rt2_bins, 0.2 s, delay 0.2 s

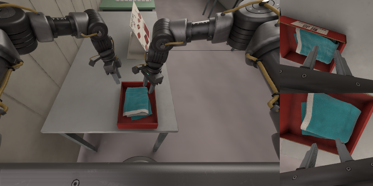R 509 -43 939, -6 13 -99, 86 52 1, 45. L 562 117 946, -17 -22 -96, 98 0 -18, 40. Base. Head 0 55. Camera 122 0 1440, 57 0 -82, 0 -100 0

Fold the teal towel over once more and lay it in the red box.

0 119 128 125 124 123 156 149 128 128 128 128 128 128 163 128 128 128 128 128
